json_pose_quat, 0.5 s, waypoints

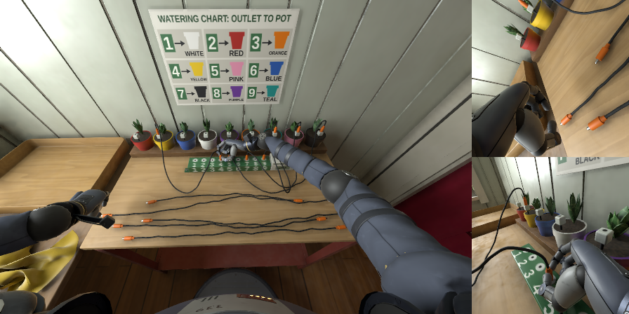R 610 71 52, -37 63 -68, 78 61 13, 2, tips 22 34 107, 19 57 108, 6 45 63, -10 43 56, -22 42 51. L 358 473 56, 1 36 -93, -100 -3 -2, 10, tips 17 -29 106, 17 -65 108, 7 -43 74, -10 -41 66, -22 -39 60. Base. Head 0 48. Camera 125 0 594, 67 0 -74, 0 -100 0
{"right": {"position": [0.610, 0.071, 0.052], "rotation": [0.326, -0.381, -0.835, -0.227], "gripper": 0.002, "thumb": [0.022, 0.034, 0.107], "index": [0.019, 0.057, 0.108], "middle": [0.006, 0.045, 0.063], "ring": [-0.010, 0.043, 0.056], "little": [-0.022, 0.042, 0.051]}, "left": {"position": [0.358, 0.473, 0.056], "rotation": [0.134, -0.708, 0.682, 0.125], "gripper": 0.010, "thumb": [0.017, -0.029, 0.106], "index": [0.017, -0.065, 0.108], "middle": [0.007, -0.043, 0.074], "ring": [-0.010, -0.041, 0.066], "little": [-0.022, -0.039, 0.060]}, "base": [0.000, 0.000, 0.000], "head": [-0.002, 0.837]}

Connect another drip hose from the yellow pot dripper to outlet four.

{"right": {"position": [0.610, 0.070, 0.041], "rotation": [0.327, -0.382, -0.834, -0.227], "gripper": 0.000, "thumb": [0.021, 0.055, 0.094], "index": [0.022, 0.039, 0.095], "ring": [-0.010, 0.042, 0.057], "little": [-0.021, 0.041, 0.052]}, "left": {"position": [0.360, 0.473, 0.054], "rotation": [0.129, -0.708, 0.683, 0.124], "thumb": [0.018, -0.029, 0.106], "ring": [-0.010, -0.040, 0.066], "little": [-0.021, -0.039, 0.059]}}
